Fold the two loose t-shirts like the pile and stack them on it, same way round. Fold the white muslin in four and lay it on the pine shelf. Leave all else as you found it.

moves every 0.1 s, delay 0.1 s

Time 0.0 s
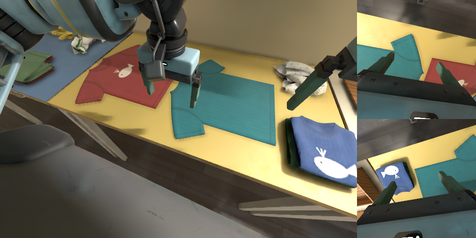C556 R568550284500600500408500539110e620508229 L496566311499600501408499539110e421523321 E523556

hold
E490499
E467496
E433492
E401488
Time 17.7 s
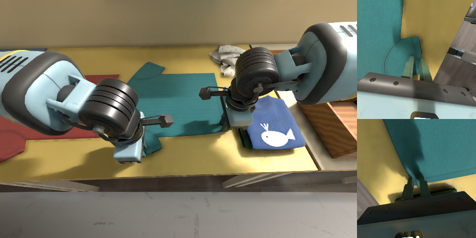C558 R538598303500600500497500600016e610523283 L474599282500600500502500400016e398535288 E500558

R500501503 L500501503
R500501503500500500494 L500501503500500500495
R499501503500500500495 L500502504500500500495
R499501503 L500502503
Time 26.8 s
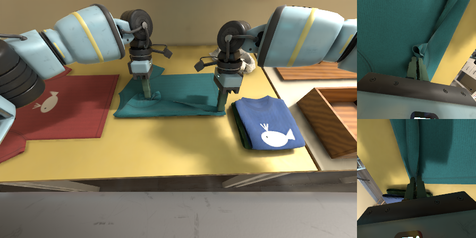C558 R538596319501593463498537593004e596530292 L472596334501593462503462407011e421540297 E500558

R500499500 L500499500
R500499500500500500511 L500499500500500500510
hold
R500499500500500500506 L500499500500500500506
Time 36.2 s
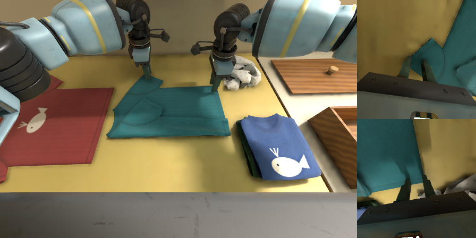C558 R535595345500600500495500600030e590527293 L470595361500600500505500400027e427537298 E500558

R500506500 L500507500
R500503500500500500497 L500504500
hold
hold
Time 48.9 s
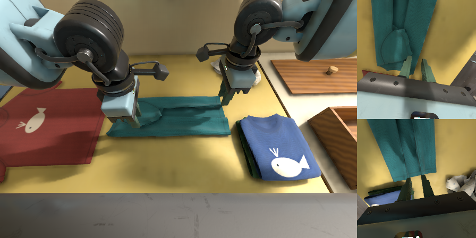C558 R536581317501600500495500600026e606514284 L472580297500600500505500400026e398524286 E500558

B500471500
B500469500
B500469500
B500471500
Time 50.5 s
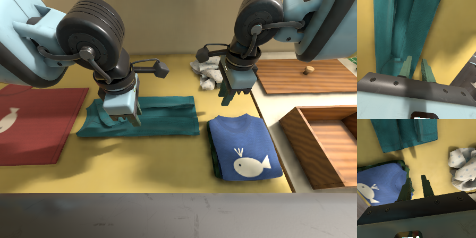C558 R535581316500600501490499599026e605514283 L472579299499600500510500401026e397524287 E500558

R498498492501490500500 L502499513500490501500
R498498491501490500503 L503498514500489501503
R498498490502489500500 L503498516500489501500
R498497489502488500500 L503498517500488501500
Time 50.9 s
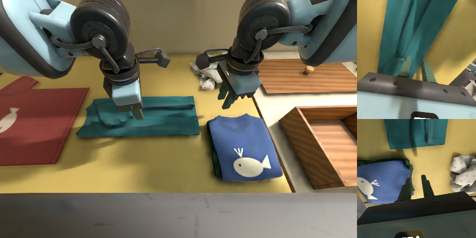C558 R535580313500600503477497597029e606514283 L473579304498600499523499403029e400524288 E500558

R497497489502487500500 L503498518499486501500
R497497488503486501500 L504498518499486501500
R497498488503485500500 L505499518500485501500
R497498488502484500500e503496497 L506500518500485502500
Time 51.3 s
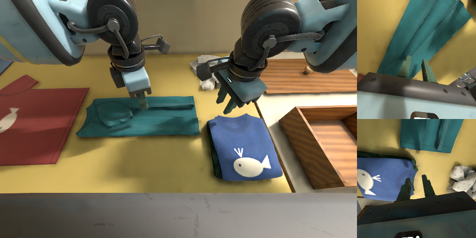C558 R533579308499600507458493591029e608513282 L475578312497600497542499409029e404523290 E500558

R495499488502484500500 L507500518500484502500
R495500489503484500500 L509501517500483502503
R494502490503483499500 L512502516500483501500
R493502491503483499503 L514503514500484501500
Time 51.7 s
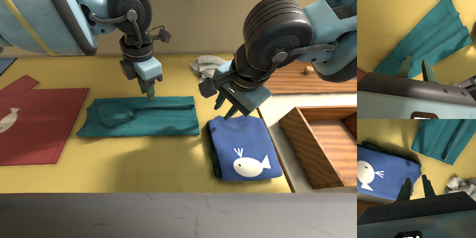C558 R531578302497599511435490575029e608513281 L478578321495600496565500424032e412523293 E500558

R491504492503483499500 L515505512500484502500e521497506
R490505493503483499500 L517507510500483502500
R490506495503484498500 L520507509500483502500
R489508497503484498500e490500506 L521508507500483501500
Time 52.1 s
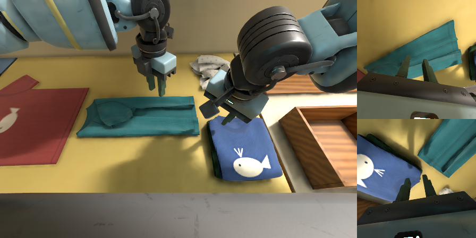C558 R527580299495599515418488556032e605514283 L485580326493600494582502443032e422523296 E500558

R489509498503484498500e490500506 L521509506501484501500
R489509498504484498503e489501506 L521509504501484502503
R489509498503485498500 L522509503500485502500
R489509499503486499500 L522509503500486501500
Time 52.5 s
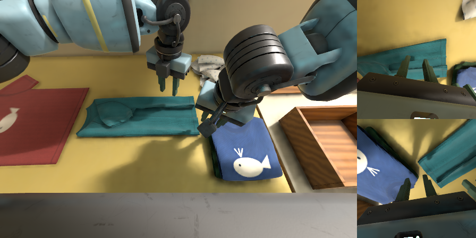C558 R523583298495598518408488537035e602514285 L494584328493600493592504462035e429524297 E500558

R489508500503487499500 L520508504501487501500
R490508499503488498500 L519508503501487501500
R491508500503489498500 L518508502500488501500
R491508500502489499500 L516507502500489501500
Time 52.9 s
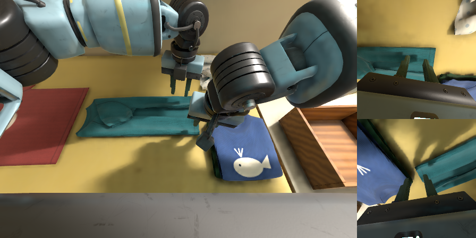C558 R518587298493597522402490515035e597516288 L504588329492599492599507484035e441527298 E500558

R492506500502490499500 L514506502501490501500
R493505500502491499500 L513506501501492501500
R494505499502493499500 L511505501500493501500
R495505500501494499500 L510504501500494501500
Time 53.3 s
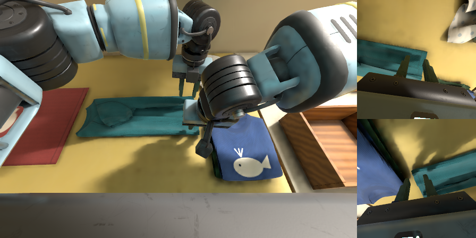C558 R515590298492597524400491501035e594517290 L509590330492599492600508497035e447529298 E500558

L506502501500496501500
R499501500500499500500
hold
hold
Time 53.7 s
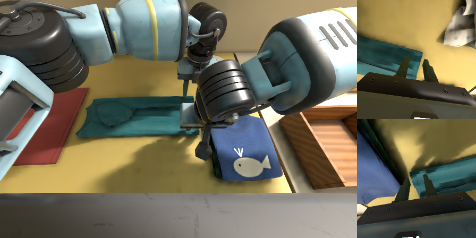C558 R514591298491597524400492496035e593518290 L512591330491599491600509503035e450529297 E500558

R501502500 L500502500
R501504500 L500505500
R501506500 L500507500
R501507500 L500508500
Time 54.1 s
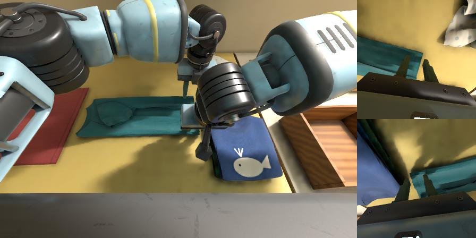C558 R514592298491597524400492496035e593518290 L512592330491599491600509503035e450530297 E500558

R501508500 L500508500
R500508500e499500501 L500508500
R500506500e499501501 L500507500
R500504500e499502500 L500506500
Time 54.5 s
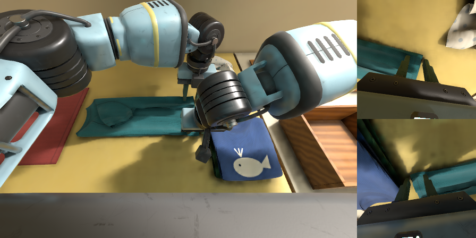C558 R514597298491597524400492496035e593520291 L512597330491599491600509503035e451533297 E500558

Le499501500
hold
R500499501
hold
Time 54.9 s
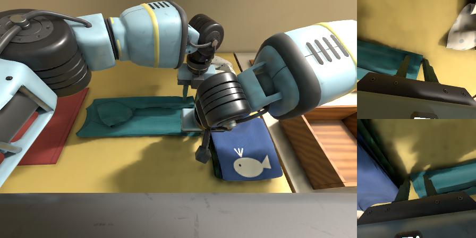C558 R514596298491597524400492496035e592519291 L512597330491599491600509503035e451532297 E500558

hold
R499500500500500500497 L499500500500500499497
R498500500 L498500500
R497500500500500500496 L497501500500500500494
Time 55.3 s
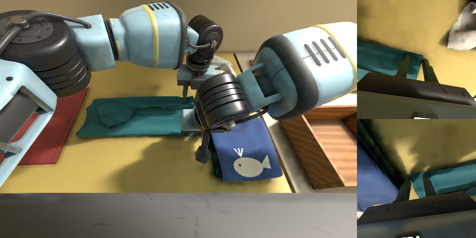C558 R514597298491597524400492496032e592520291 L511597330492599491600509503032e450532298 E500558

R498500500500500500490 L498501500500500500490
R498500500 L498500500
R497500500500500500497 L498500500500500500497
L497500501
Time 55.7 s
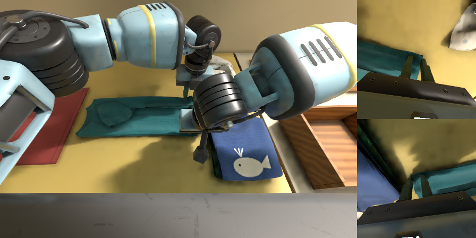C558 R513597298491597524400492496019e591520292 L510597330491599491600509503019e449532298 E500558

R498500500500500500496 L497500500500500500496
R498500500 L498500500
R497500499500500500496 L498500500500500500496
R497500500 L498500500
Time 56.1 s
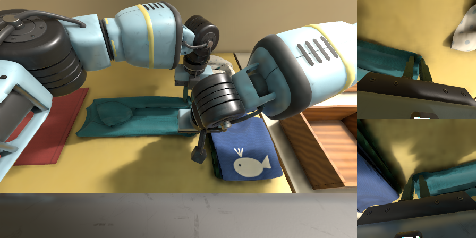C558 R512597297491597524400492496011e590520292 L509597330491599491600509503011e448532298 E500558

R498500500500500500495 L498500500500500500494
R498500500500500500495 L497501500500500500494
R497500500 L497501500
hold
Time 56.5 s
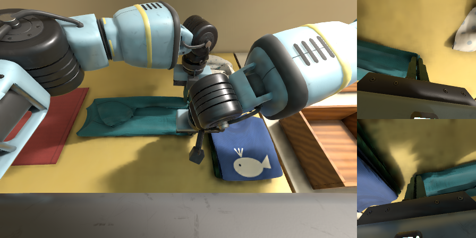C558 R511597298492597524400492496004e589520292 L508597330491599491600509503005e447532298 E500558

L498500500
R499500500 L499500500500500500490
hold
hold
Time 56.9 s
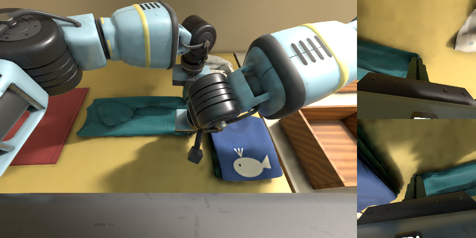C558 R510596298492597524400492496003e588520292 L508597330491599491600509503004e446532298 E500558

hold
R500496500 L500496500
R499491500 L499491500
R498486500 L498486500
R498484500 L498483500
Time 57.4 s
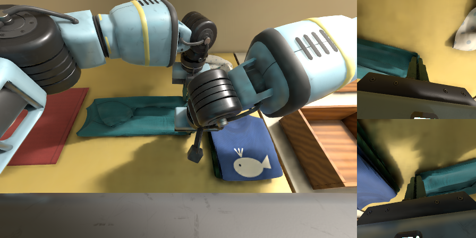C558 R510593297492597524400492496003e589518292 L507594330491599491600509503004e446530298 E500558

R496481500500500499500 L496481500500500499500
R495480500500500498500 L495480500500500498500
R491480499500500496500 L492480500500500496500
R490482499500501495500 L491481500500500495500
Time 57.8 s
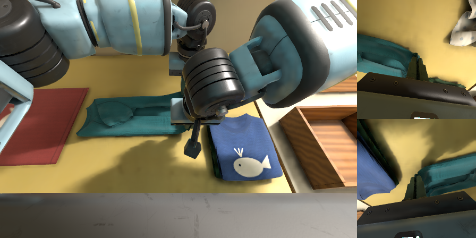C558 R508585297495597524400495496003e585513291 L505585330495599491600506503004e441526298 E500558

R489484499500501495500 L491482500500500495500
R491485500500501495500 L492484500500500495500
R492488500500500496500 L493488500500499496500
R494491500500500497500 L494491500500499496500
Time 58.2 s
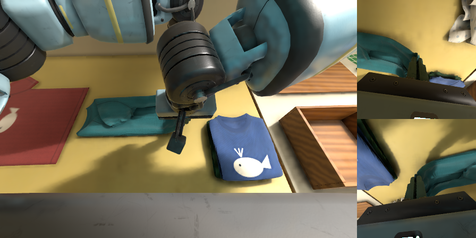C558 R504578297502597524400503497003e578508291 L502578330502600491600499503004e434523297 E500558

R496495500 L497495500
hold
hold
hold
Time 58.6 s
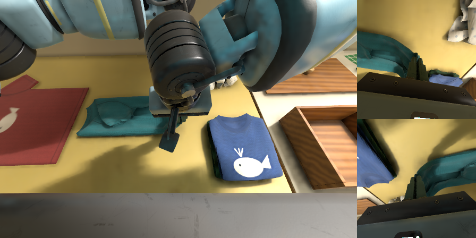C558 R503577297503597524400504497003e576507291 L501577330504600491600497504004e432523297 E500558

hold
B500503500
B500507500
R499500499500500499500 B500513500
R499500499 B500518500
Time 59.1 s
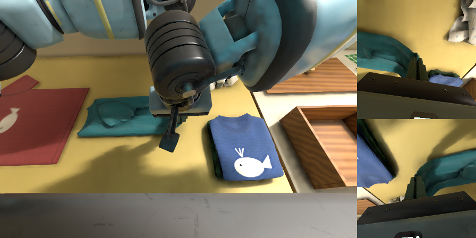C558 R503577297503597524400504497003e575507291 L501577330503600491600497504004e431523297 E500558

R499500500 B500522500
B500525500
B500529500
B500532500
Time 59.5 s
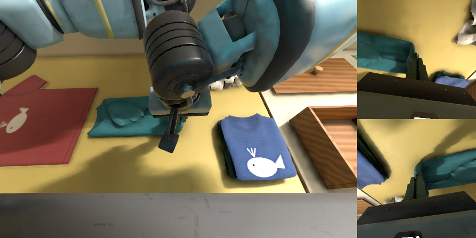C558 R503577297504597524400504497003e574507291 L501577330503600491600497504004e430523297 E500558

B500535500
B500536500
B500537500
B500537499
